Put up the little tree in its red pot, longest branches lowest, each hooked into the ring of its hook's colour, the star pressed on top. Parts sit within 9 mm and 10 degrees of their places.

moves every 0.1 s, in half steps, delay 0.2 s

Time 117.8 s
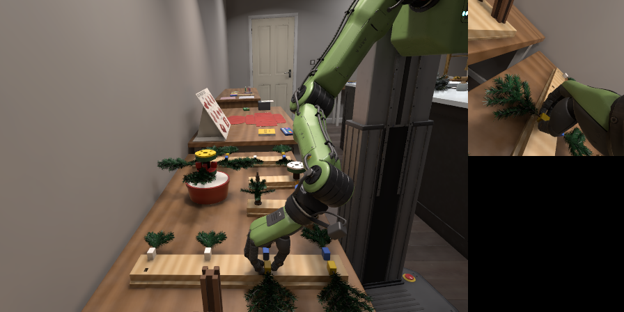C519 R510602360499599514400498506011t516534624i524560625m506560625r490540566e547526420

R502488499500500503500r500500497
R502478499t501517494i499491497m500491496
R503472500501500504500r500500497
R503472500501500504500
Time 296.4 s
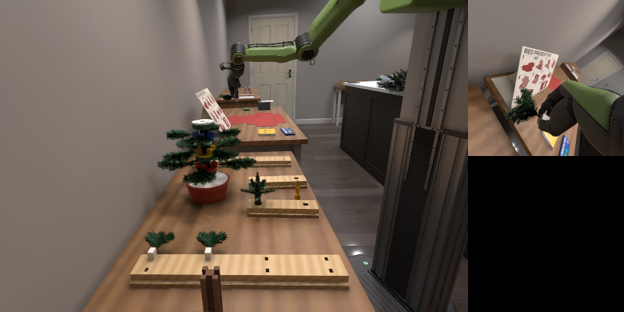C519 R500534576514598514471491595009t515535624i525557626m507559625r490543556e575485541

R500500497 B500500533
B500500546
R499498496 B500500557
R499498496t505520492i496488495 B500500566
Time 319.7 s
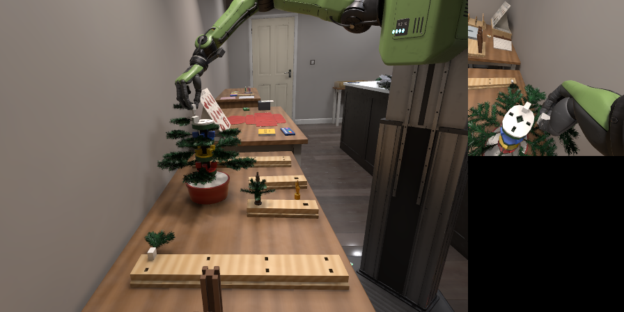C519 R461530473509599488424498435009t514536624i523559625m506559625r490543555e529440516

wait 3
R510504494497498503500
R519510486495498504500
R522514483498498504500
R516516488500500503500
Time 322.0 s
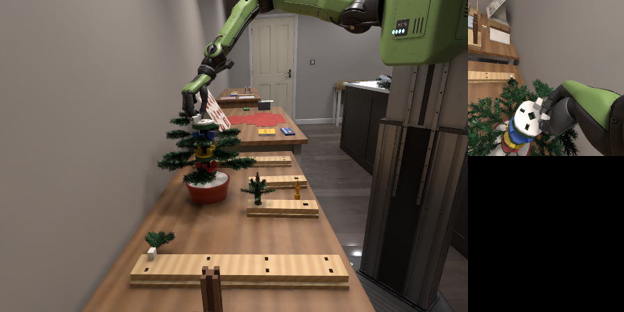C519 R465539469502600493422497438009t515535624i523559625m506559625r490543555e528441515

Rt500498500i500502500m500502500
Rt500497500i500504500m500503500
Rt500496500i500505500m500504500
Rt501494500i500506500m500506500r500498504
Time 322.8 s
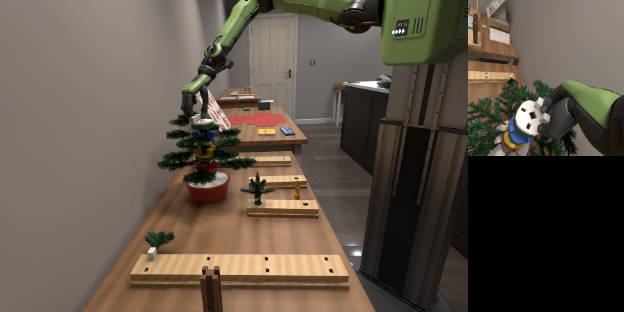C519 R465539470502600493422497438024t515528625i524566625m506566625r490541559e528441515

R500490500496498498500
R501480502492494499500
R500476503492494499500
R500478503493494498500t500499500i500501500m500501500
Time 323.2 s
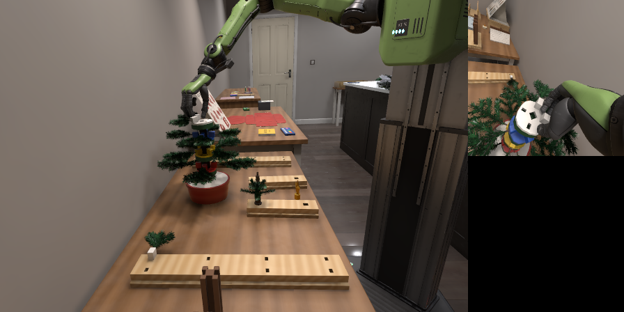C519 R466538469503600491422497437024t515527625i524566625m506566625r490540565e528441516

R494474502493496498500
R487466506491496502500
R471454518489498512500
R460444530489498523500
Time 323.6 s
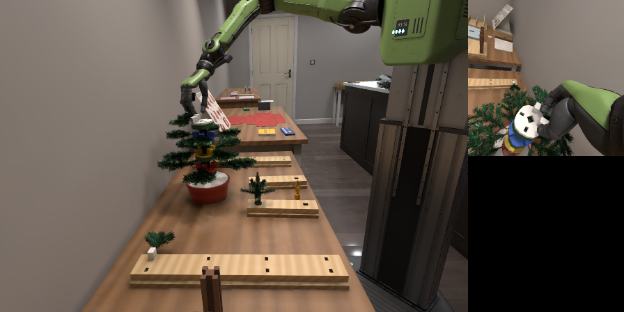C519 R465533470504599486425493435026t515527625i524567625m506567625r490540566e530441519

R448440541489502533500
R446442545492506536500
R446446545494510535500
R453452541494510532500
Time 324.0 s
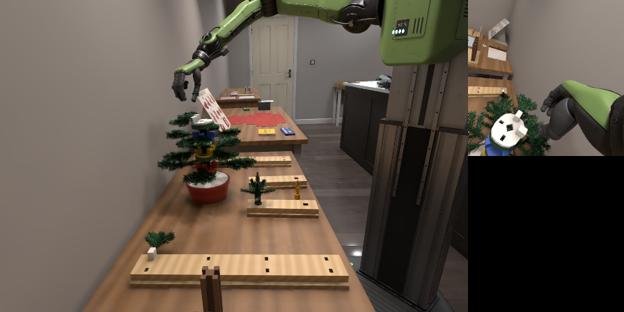C519 R456522475489597478427477435026t515526625i524567625m506567625r490541566e535444527

R462462536495510528500
R473474529497508521500
R485486516499504511500
R494494505500502506500
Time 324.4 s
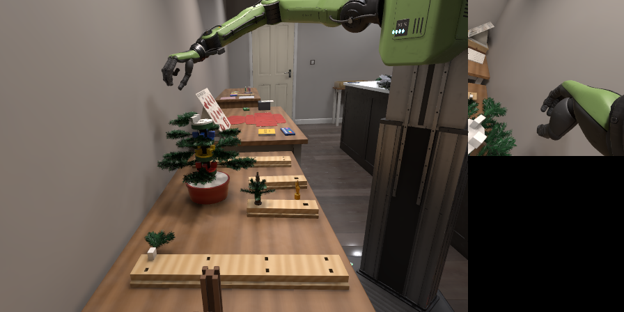C519 R446512484466591476431458441026t515526625i524567625m506567625r490541566e540450535

hold
R502500499500500500500
hold
B500500499
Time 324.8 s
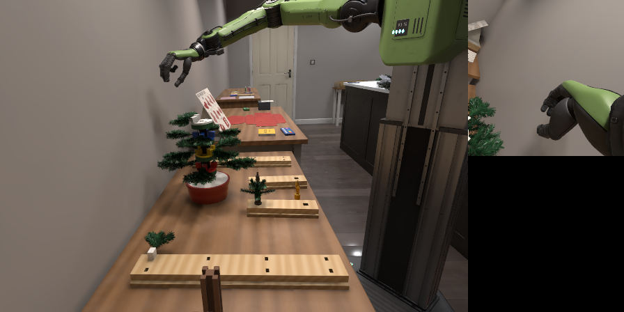C519 R443510486460588476432454443026t515526625i524567625m506567625r490541566e541453536

R500500500 B500500491
B500500476
R500500503 B500500459
B500500444
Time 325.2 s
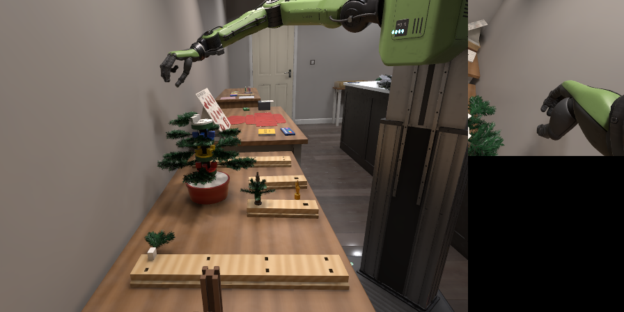C519 R444510489460589477431454444026t515526625i524567625m506567625r490541566e542452537

B500500434
R500500503 B500500429
B500500429
B500500435
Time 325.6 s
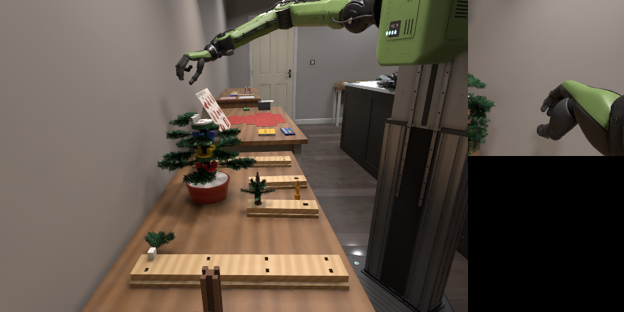C519 R453510521457589484423454456026t515526625i524567625m506567625r490541566e556452550

B500500443
B500500456
R502500496 B500500472
R500500494 B500500489
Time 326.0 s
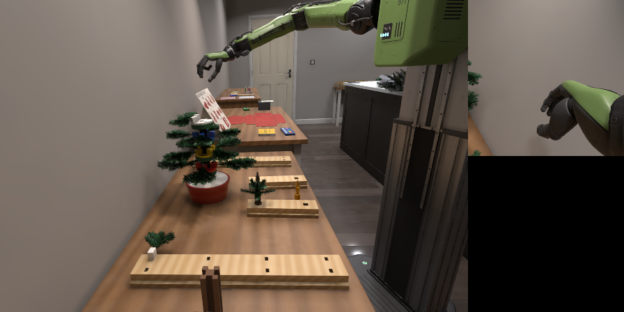C519 R469510554454589492416454471026t515526625i524567625m506567625r490541566e576453564

R498498494
hold
R499500498
hold
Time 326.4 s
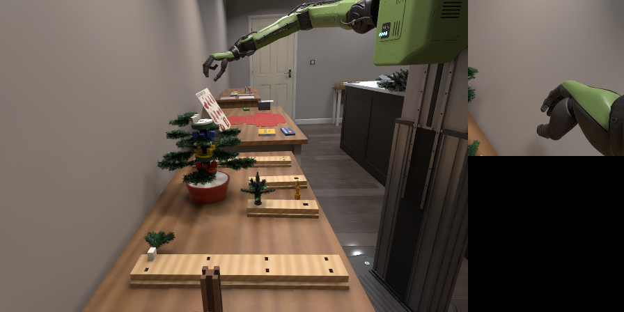C519 R473510559454589494415454474026t515526625i524567625m506567625r490541566e583453567

hold
hold
R499508498e500508500
R500520500e500520500
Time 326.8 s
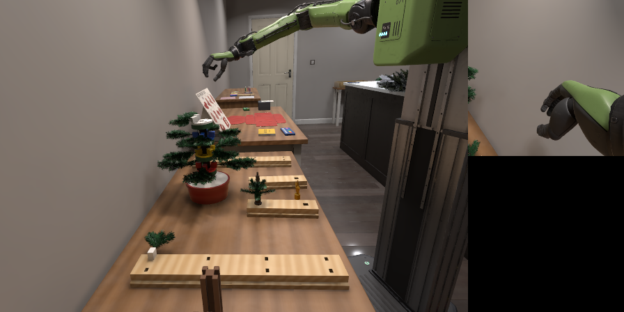C519 R473510559454589494415454474026t515526625i524567625m506567625r490541566e582452567

R500532500e500534500
R500544500e500542500
R499554498e501550502
R499556498e501552502
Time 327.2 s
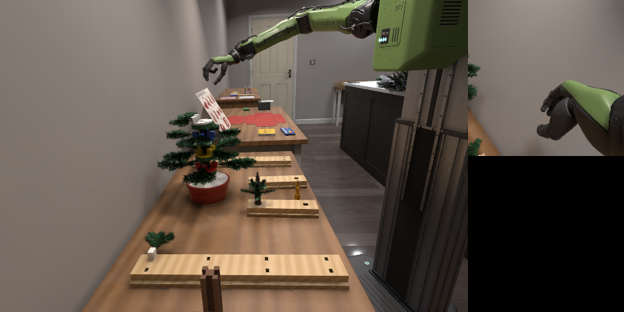C519 R473515559454589494415454474026t515526625i524567625m506567625r490541566e582456567

R499554498e501550502
R497548500e500546500
R497546500e500546500
R497548500e500546500
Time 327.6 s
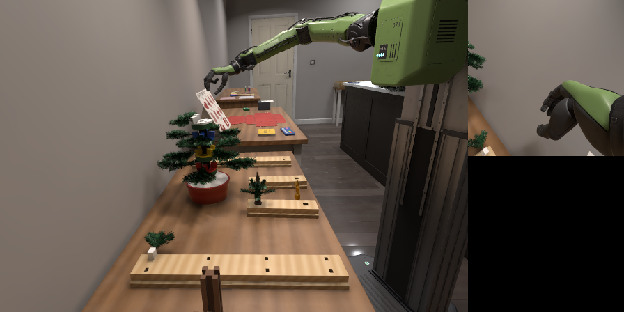C519 R473526559454589494415454474026t515526625i524567625m506567625r490541566e583467567

R497548500e500546500
R497546500e500546500
R497546500e500546500
R497548500e500546500
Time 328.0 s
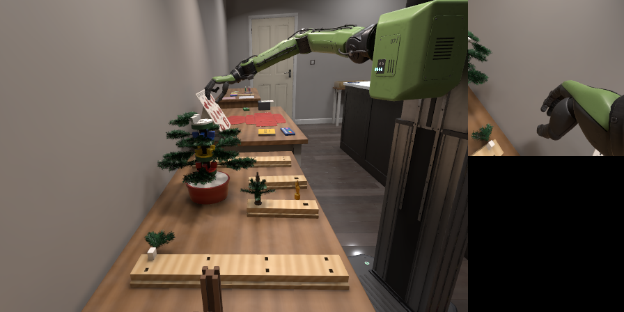C519 R473536559454589494415454474026t515526625i524567625m506567625r490541566e583477567

R497544500e500544500
R497534500e499538498
R497518500e499524498
R499506498
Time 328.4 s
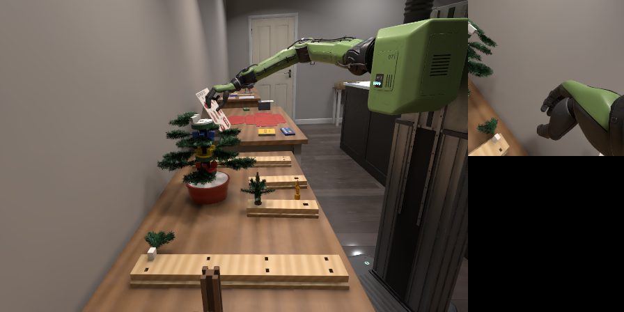C519 R473546559454589494415454474026t515526625i524567625m506567625r490541566e583487567

hold
hold
hold
hold
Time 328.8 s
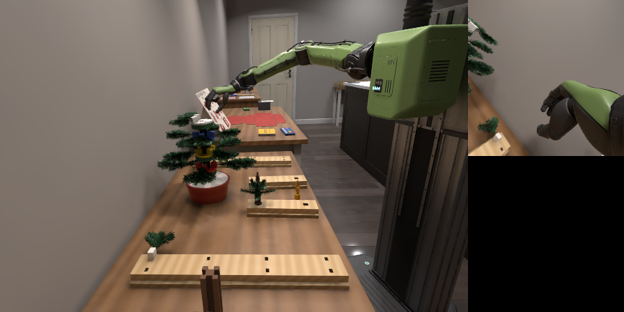C519 R473547559454589494415454474026t515526625i524567625m506567625r490541566e582490567

R496494517504504507500
R492484534506510516500
R488478550509514522500
R486476560511520525500
R485478574514526528500
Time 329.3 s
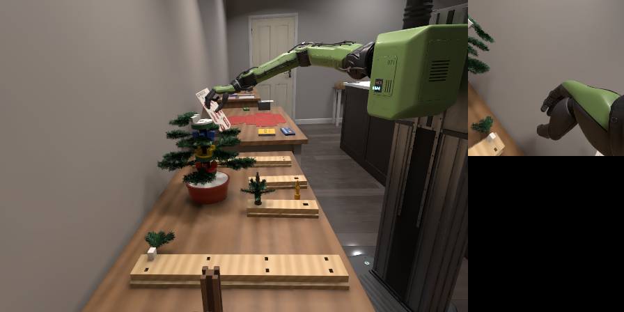C519 R472546562449586497417450475026t515526625i524567625m506567625r490541566e584492568

R486480584517532528500
R489492584517536525500
R491502575513538521500
R491514559510534515500
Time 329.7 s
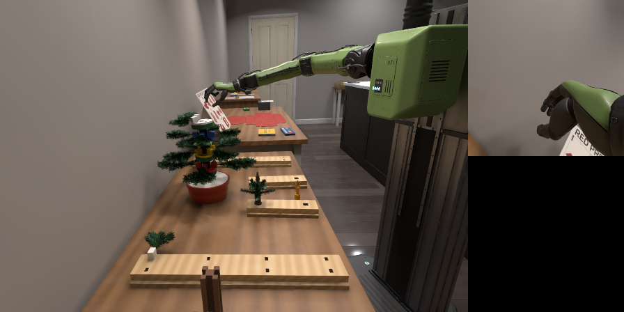C519 R468540578435575515424437484026t515526625i524567625m506567625r490541566e589504570

R490520543509532508500
R488530529507530502500
R485536519503528497500
R480544507502526493500
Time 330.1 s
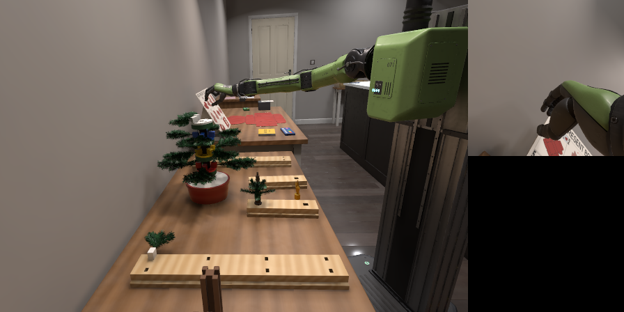C519 R466542592434565538429430497026t515526625i524567625m506567625r490541566e588523567

R476550494499522487500
R476556481497520481500e448554441
R474562470496518477500
R473568457496514471500
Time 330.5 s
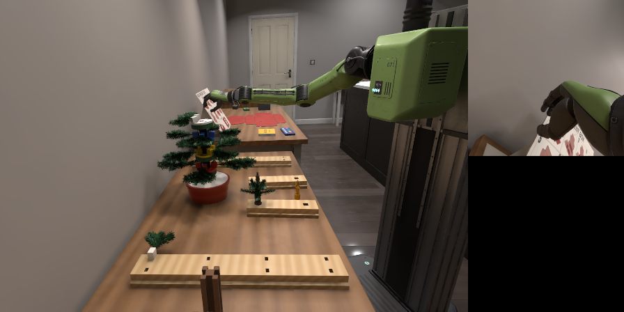C519 R463552595446567550426433510026t515526625i524567625m506567625r490541566e581539559

R474578446494510466500
R476576433492506464500
R478572421491500463500
R479566409491496463500
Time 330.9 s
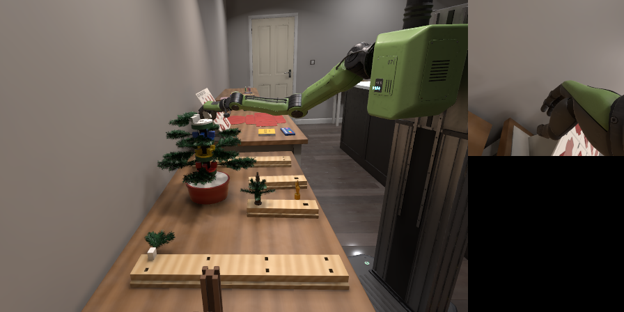C519 R458567586466578552416450521026t515526625i524567625m506567625r490541566e568547545

R479560404491492465500
R482554401491488468500
R484550403492486473500
R487544413491486478500
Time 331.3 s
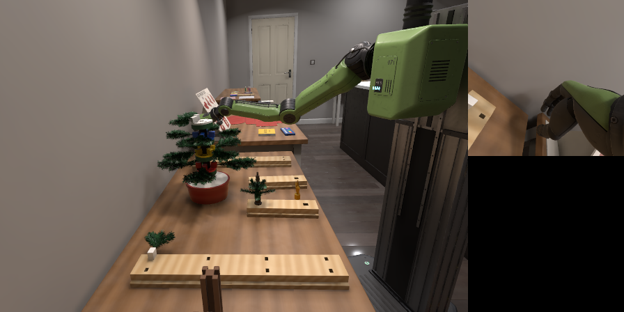C519 R455581568487588546405475521026t515526625i524567625m506567625r490541566e557550530

R491540426493488483500
R492532440495490488500
R496524456495494491500
R497512476
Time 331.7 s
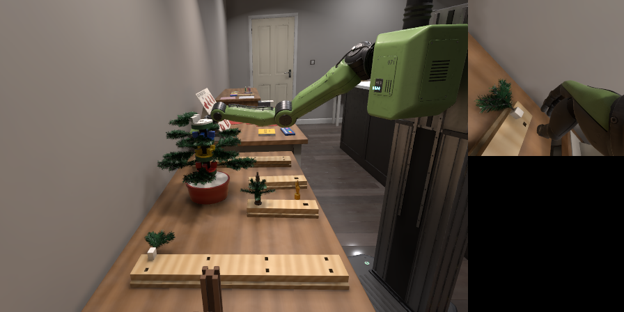C519 R452591550498592540401492512026t515526625i524567625m506567625r490541566e550551519

R498504489499498498500
R499500498
hold
hold
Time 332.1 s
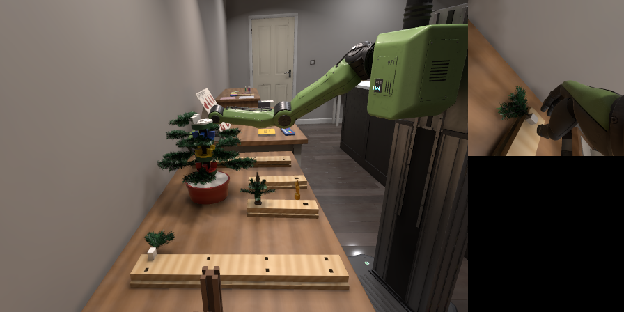C519 R452594543501593538400497509026t515526625i524567625m506567625r490541566e549551516

R500500500
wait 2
R500516494498500501500
R499532490496500501500
R501538492
R499530496t500506500i500497500m500496500
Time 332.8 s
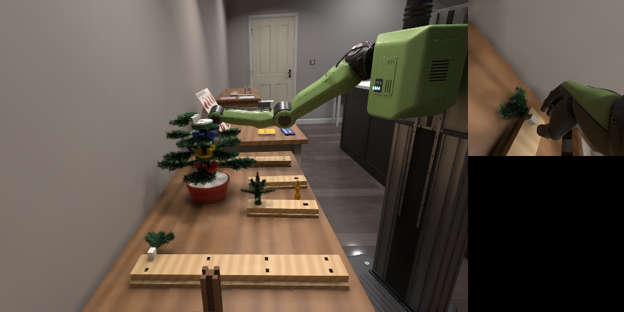C519 R452595543500593537400496509026t515526625i524567625m506567625r490541566e549551516

R500518497498500501500i500496500m500495500
Rt500506500i500496500m500495500
Rt500506500i500496500m500495500
Rt500505500i500496500m500495500
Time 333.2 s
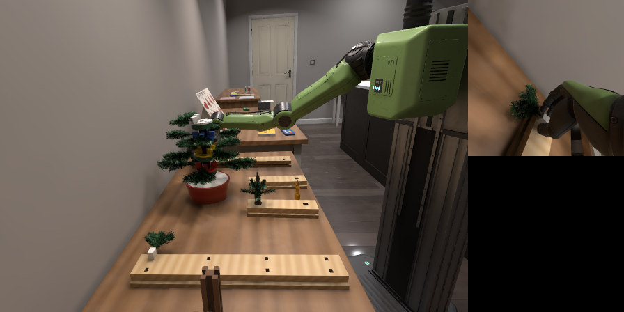C519 R452602542500593536400496509020t515530625i524565625m506564625r490541566e548551514

Rt500505500i500496500m500495500
Rt500500499i500495500m500500499
Rt500504499i500499500m500498499
Rt501511497i499497499m500495498r500500499
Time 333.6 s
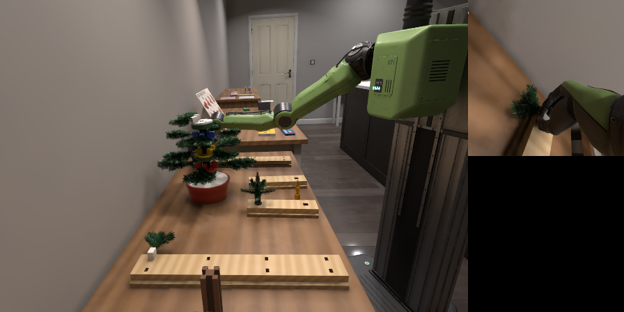C519 R452602542499594535401496509012t515534625i524561625m506560626r490541566e548551514

Rt502519494i499495498m500491497r500500497
R500498500t502523491i498491496m499490495
R500488500m499489495r500500497
R500476500t502521492r500500497
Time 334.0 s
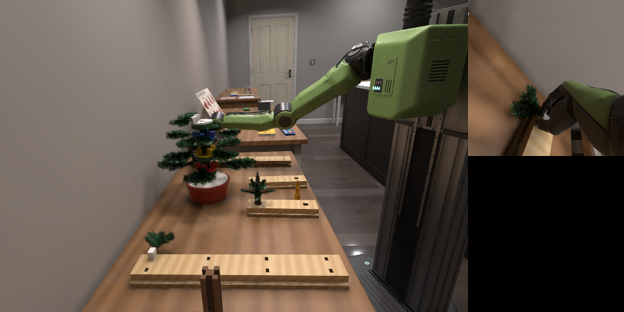C519 R452602542499594535401496509010t515535625i524560625m506560626r490541565e548551514

R500470500502500499500i499490497
R500470500r500500497
R500468500500502500500
R497462497501500502500r500501497
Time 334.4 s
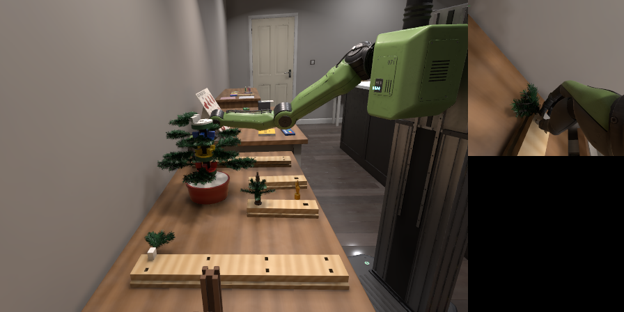C519 R452598542500593536401496509009t515536624i523560625m506560625r490541561e549551515

R493448492503498503500
R488432486503496503500
R480414477502494506500r500501498
R475402466502492509500
